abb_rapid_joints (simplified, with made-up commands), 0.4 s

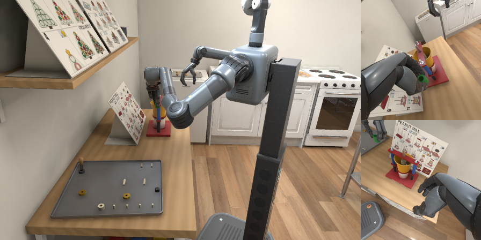R joints 24 72 -20 116 88 -73 13, 514 -255 273, -32 13 -94, 83 51 -21, 40, tips 17 18 124, 26 75 125, 6 75 124, -15 75 121. L joints 24 53 -26 122 67 -70 5, 515 129 242, -11 -9 -99, -66 75 1, 18, tips 17 -28 123, 25 -64 125, 6 -63 124, -14 -43 56. Torso joints 841. Base. Camera -257 1271 739, 44 -81 -40, -87 -49 3
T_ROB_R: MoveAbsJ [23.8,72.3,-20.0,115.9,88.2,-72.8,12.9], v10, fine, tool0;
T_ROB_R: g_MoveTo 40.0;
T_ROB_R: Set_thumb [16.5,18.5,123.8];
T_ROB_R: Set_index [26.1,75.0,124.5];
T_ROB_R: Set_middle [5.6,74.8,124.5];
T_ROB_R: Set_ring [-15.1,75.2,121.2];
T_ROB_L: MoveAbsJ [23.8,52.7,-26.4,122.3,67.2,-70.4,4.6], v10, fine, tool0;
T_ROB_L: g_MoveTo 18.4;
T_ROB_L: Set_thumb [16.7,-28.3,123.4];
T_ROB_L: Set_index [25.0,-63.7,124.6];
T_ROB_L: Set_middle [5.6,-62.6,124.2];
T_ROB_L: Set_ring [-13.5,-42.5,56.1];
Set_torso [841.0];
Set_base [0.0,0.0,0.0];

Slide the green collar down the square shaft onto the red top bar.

T_ROB_R: MoveAbsJ [23.7,72.4,-19.9,115.9,88.3,-72.7,12.9], v10, fine, tool0;
T_ROB_R: g_MoveTo 39.9;
T_ROB_R: Set_thumb [16.6,18.2,123.9];
T_ROB_R: Set_index [26.0,75.5,124.7];
T_ROB_R: Set_middle [5.6,74.5,124.2];
T_ROB_R: Set_ring [-15.5,75.5,121.2];
T_ROB_L: MoveAbsJ [43.2,40.2,-35.3,108.3,67.1,-74.5,5.7], v300, fine, tool0;
T_ROB_L: g_MoveTo 3.8;
T_ROB_L: Set_thumb [17.9,-41.0,120.3];
T_ROB_L: Set_index [24.0,-56.7,122.6];
T_ROB_L: Set_middle [5.6,-57.5,122.4];
T_ROB_L: Set_ring [-13.4,-42.6,56.0];
Set_base [0.0,0.1,0.0];
